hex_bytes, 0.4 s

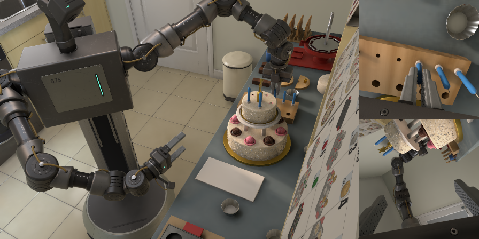R -77 797 772, 74 -18 65, -8 93 35, 110. L 324 836 1074, 0 100 0, 88 0 -47, 8. Base. Camera 1758, -7 66 75, 99 10 0

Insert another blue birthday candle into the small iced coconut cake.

8008008008008008000007DC80B64F800800800FF2800800800
